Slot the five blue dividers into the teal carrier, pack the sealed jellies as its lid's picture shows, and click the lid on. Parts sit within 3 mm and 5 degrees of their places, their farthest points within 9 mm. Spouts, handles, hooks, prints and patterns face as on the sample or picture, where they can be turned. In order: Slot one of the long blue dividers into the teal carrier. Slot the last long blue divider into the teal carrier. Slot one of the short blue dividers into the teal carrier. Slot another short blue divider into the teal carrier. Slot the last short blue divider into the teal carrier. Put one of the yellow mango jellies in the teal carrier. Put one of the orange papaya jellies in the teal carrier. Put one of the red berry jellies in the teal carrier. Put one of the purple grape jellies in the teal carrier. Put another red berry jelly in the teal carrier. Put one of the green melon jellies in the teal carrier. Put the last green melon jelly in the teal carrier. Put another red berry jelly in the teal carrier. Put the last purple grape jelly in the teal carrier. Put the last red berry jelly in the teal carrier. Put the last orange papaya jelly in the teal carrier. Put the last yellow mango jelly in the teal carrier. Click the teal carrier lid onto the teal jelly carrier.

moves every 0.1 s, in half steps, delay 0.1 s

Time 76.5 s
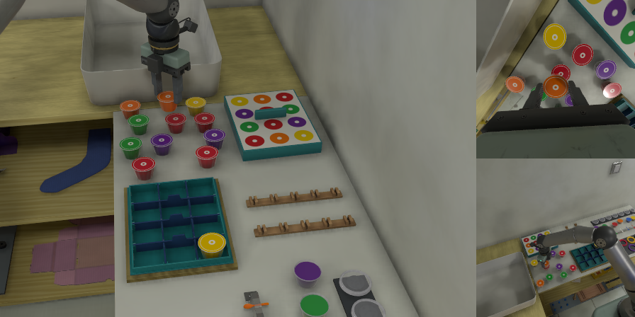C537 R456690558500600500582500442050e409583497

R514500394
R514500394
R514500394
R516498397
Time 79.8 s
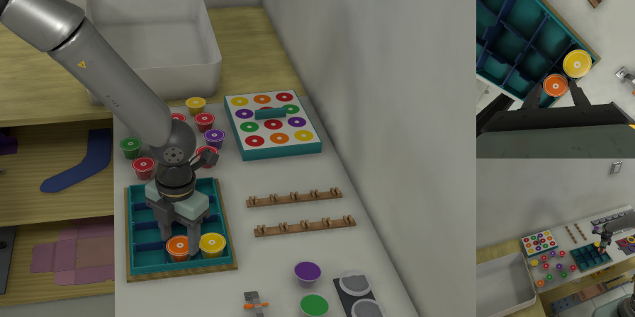C537 R471700452500600500582500442055e410574447

R474460565
R466474588
R461490597
R460498601
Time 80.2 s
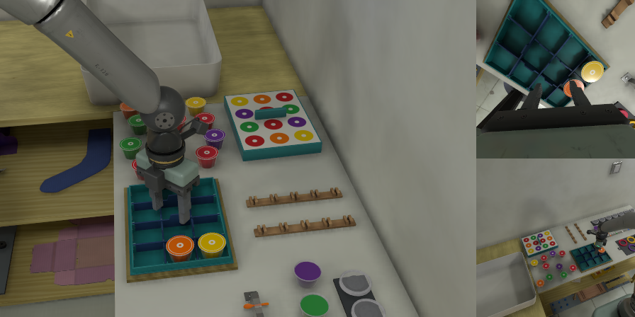C537 R465694467500600500582500442055e405570453

R460500603
R458500602
R458502601
R460502601
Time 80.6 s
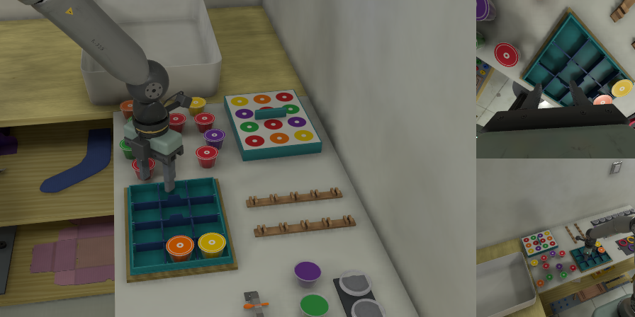C537 R456694489500600499582500442055e402568463

R461502599
R462510593
R468518580
R482524549
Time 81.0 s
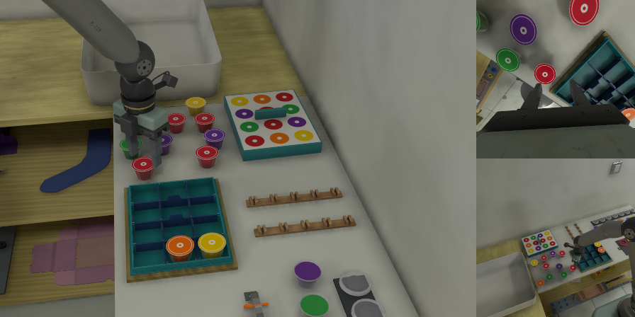C537 R447697512500600499582500442055e401569476

R493522519
R497514503
hold
hold
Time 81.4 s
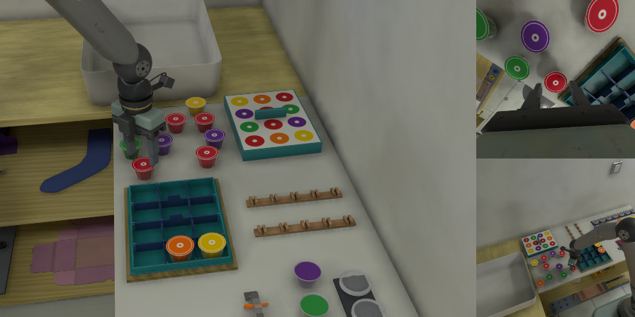C537 R446700515500600499582500442055e402571478

hold
R500512500
R500524500502500501500
R500526500
R500520500
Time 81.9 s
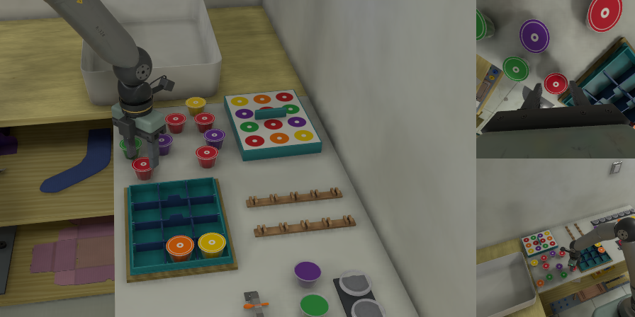C537 R446702515500600500582500442055e404572479

R500510500
hold
R500500500
hold
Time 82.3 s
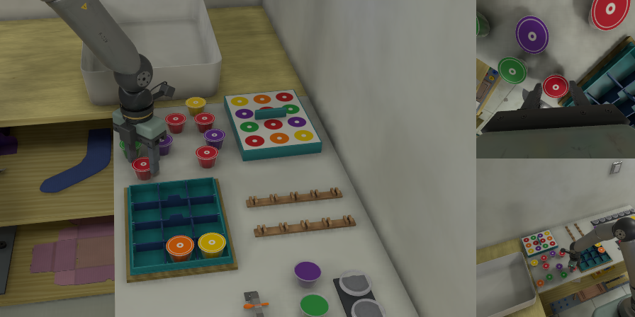C537 R446705514500600500582500442055e406573480

R500500500500500500497
R500500500500500500496
hold
hold
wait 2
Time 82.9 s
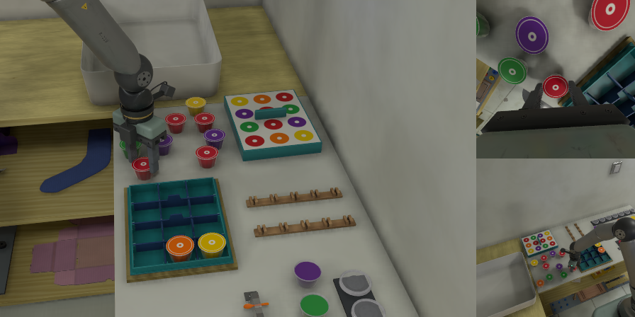C537 R446705515500600500582500442051e406573480

R500500500500500500497
R500498500500500500508
R500484500
R501466498
R502442486
R506428471
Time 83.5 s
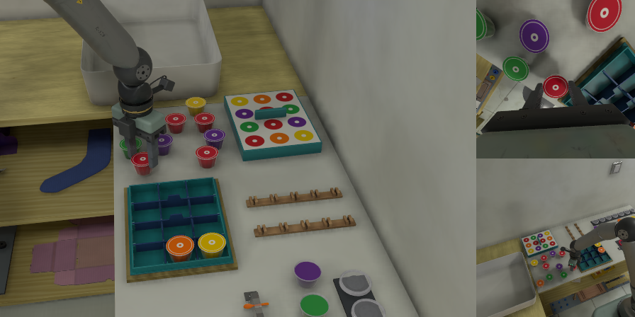C537 R446700514500600500582500442051e404571478

R511442439
R513470412
R517488399
R518496397
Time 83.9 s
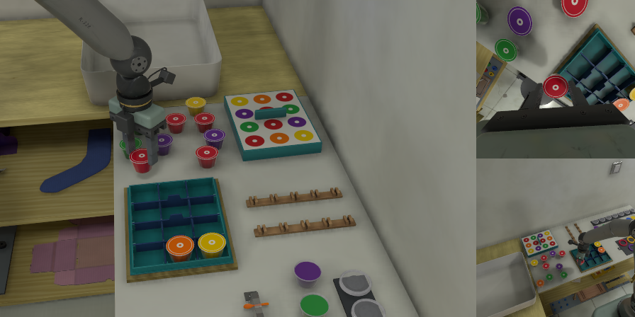C537 R448690499500600501582501442051e396565469

R516500395498500499500
R516500395
R518498397
R518500397
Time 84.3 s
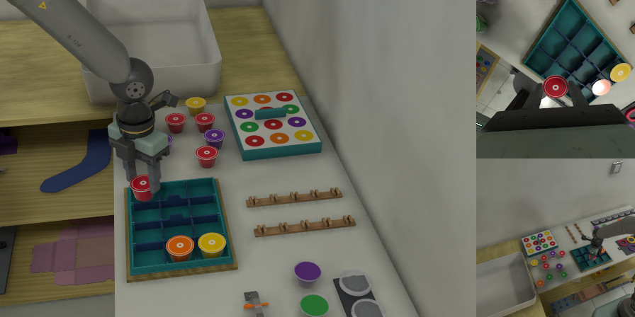C537 R452689476500600500582500442051e394563460

R516504397
R517510401
R513528421
R509548444
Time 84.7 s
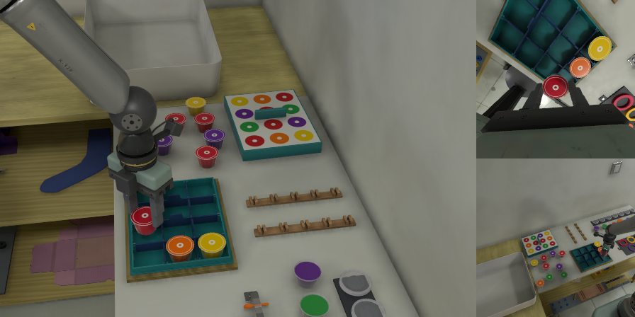C537 R456692453500600500582500442051e397565450

R505556472
R502552492
R500536500
R500518500
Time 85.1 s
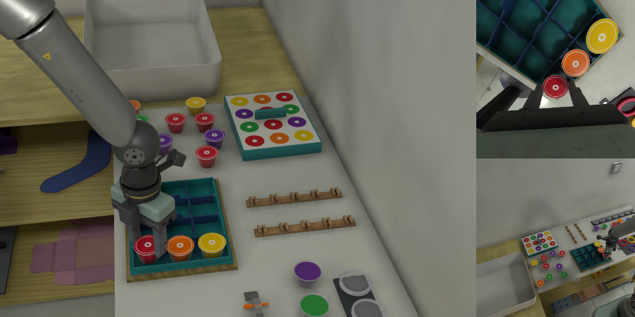C537 R457702449500600500582500442051e403569447

R500508500
hold
hold
R500500500500500500510
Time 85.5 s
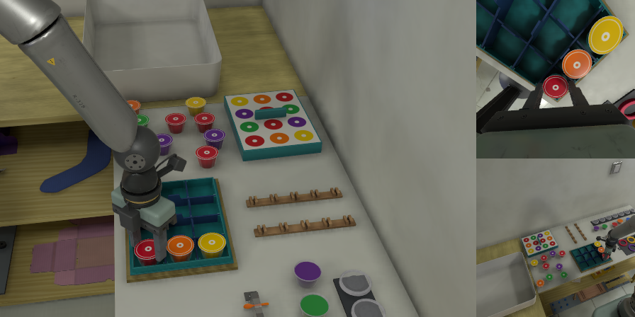C537 R457704449500600500582500442051e405571447

R500500500500500500505
R500496500
R500484500
R500470506
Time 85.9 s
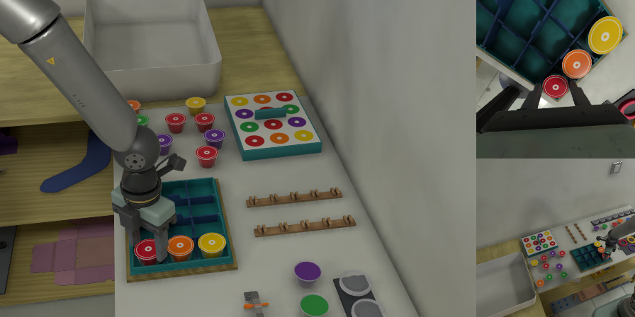C537 R457703449500600500582500442056e405571447

R508460531
R519458561
R525472583
R528488595
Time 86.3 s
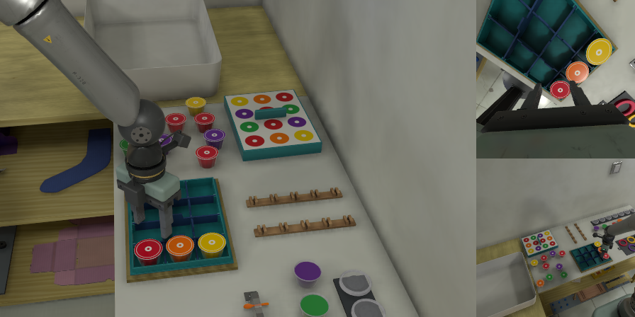C537 R459695458500600500582500442056e401567451

R528498601
R528500601
R528502601
R528502601
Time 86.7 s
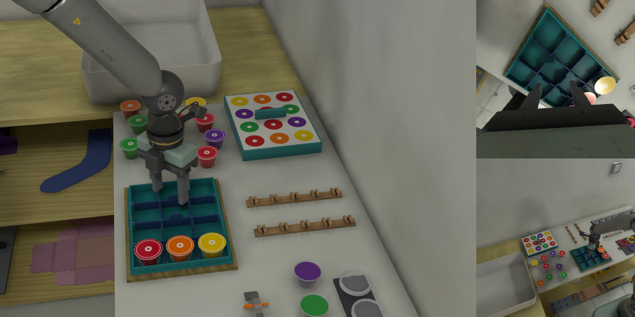C537 R466694483500600500582500442056e407571463

R529500599
R529500599
R531500600
R529500599
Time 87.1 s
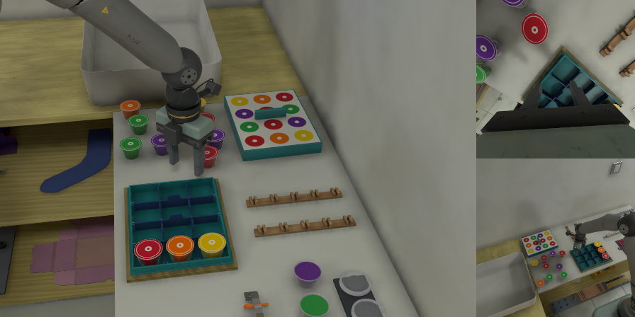C537 R472695502500600500582500442056e411575470

R529500599
R528500601
R528502601
R529504597
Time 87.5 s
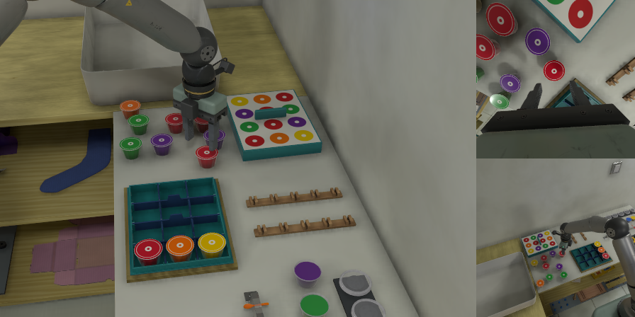C537 R478695524500600500582500442056e416583482

R526512588
R521520576
R512522547
R506522516
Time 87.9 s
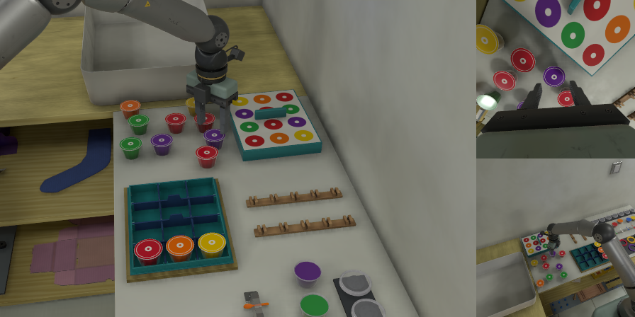C537 R484698542500600500582500442056e421593493

R501512502
R502504501
hold
hold
R500512500
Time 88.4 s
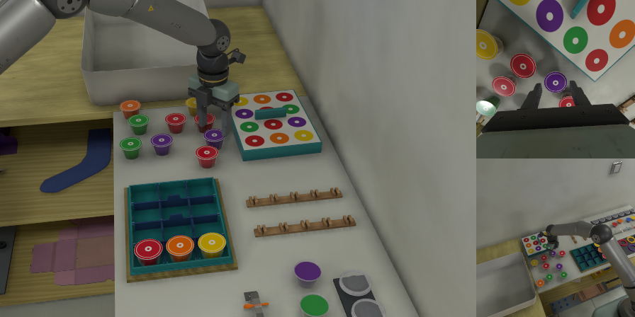C537 R484700543500600500582500442056e423596494

R500522500
R500526500
R500520500
R500512500
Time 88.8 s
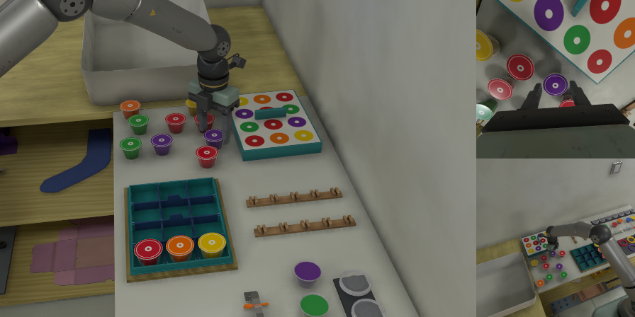C537 R484704543500600500582500442056e424598495

hold
hold
R500498500500500500497
R500500500500500500496
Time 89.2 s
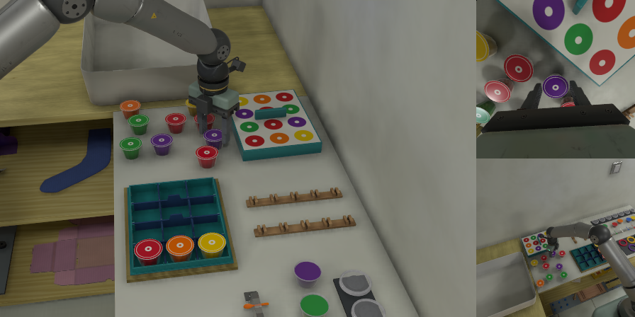C537 R484705543500600500582500442054e424598495

R500500500
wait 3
R500500500500500500497
R500496500500500500496
R500482500500500500509
R499462496500500500490
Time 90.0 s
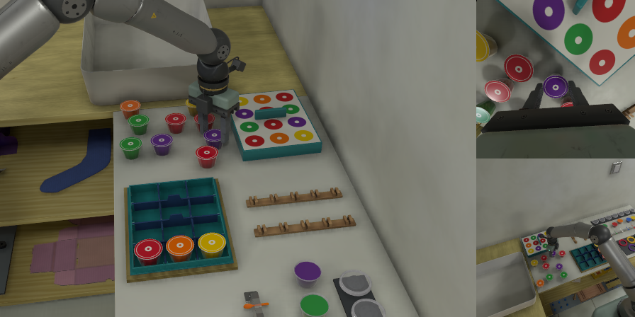C537 R484705543500600500582500442050e424598495

R499440481
R500428461
R500448448
R499480466
